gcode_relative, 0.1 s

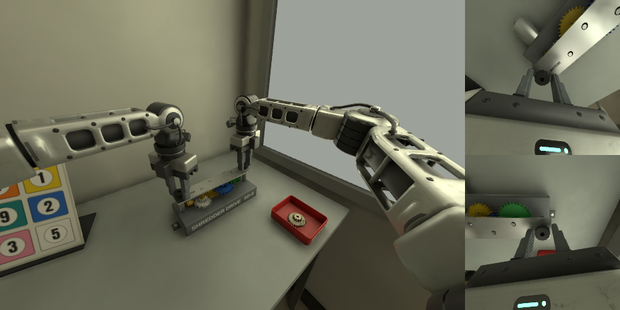R 537 -292 120, -1 0 -100, 43 -90 0, 36. L 488 -54 120, 1 1 -100, -75 -66 -1, 36. Base. Camera 122 -40 414, 79 -39 -47, -44 -90 0

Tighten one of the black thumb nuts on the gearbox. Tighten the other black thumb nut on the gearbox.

G4 P0
